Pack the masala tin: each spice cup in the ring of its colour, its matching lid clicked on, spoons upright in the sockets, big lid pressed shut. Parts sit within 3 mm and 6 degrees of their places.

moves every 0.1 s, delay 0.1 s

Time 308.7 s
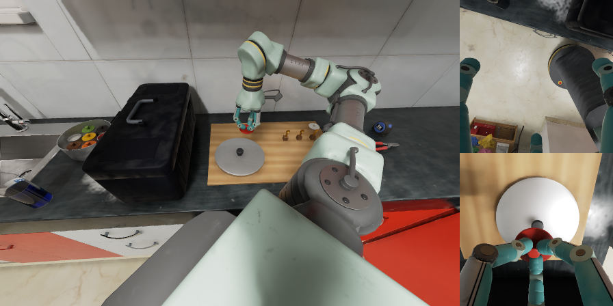C548 R511590362500600500455501411009t500486646i508505644m487507645e576548353 L374527278500600500567500574142t500582647i571459647m429459647e394492214 E452548

R439480463
R440476463
R441471463
R442467464t500512494i490494494m513488491
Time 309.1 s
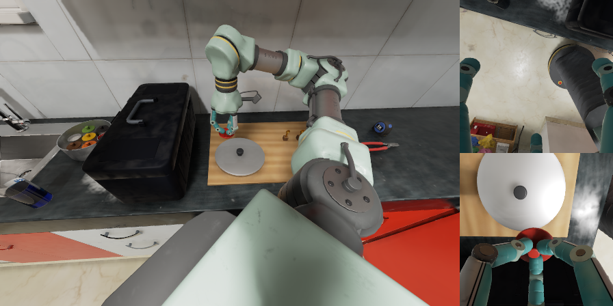C548 R492584351500600500455501411009t500486645i508505644m487507645e556543361 L375527278500600500567500574142t500582647i571459647m429459647e394492214 E452548

R444464465
R445463466
R451466469
R460471474
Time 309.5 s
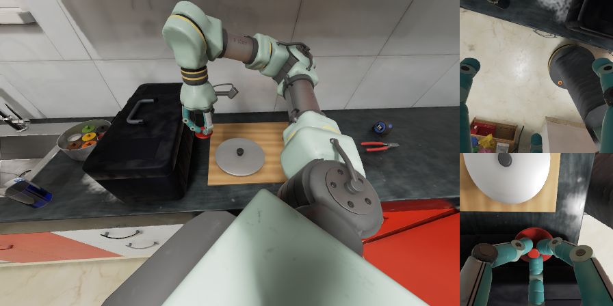C548 R475574341500600500455500411009t500486645i508505644m487507645e535536363 L375527278500600500567500574142t500582647i571459647m429459647e394492214 E452548

R472480481
R484488488
R493494494
hold
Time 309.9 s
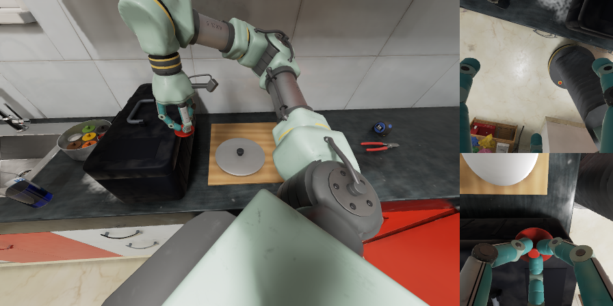C548 R466568336500600500455500411009t500486645i508505644m487507645e526533362 L375527278500600500567500574142t500582647i571459647m429459647e394492214 E452548

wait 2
L501499498
hold
Rt499512494i491494494
R501499499
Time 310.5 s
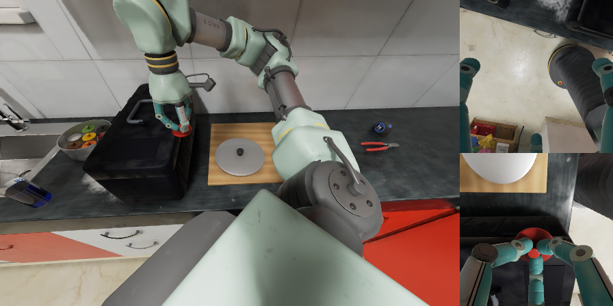C548 R465568336500600500455500411009t500486645i508505644m487507645e526533362 L375527278500600500567500574142t500582647i571459647m429459647e394492214 E452548

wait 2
R501499499 B501501500
B505505500
B510510500
B516516500
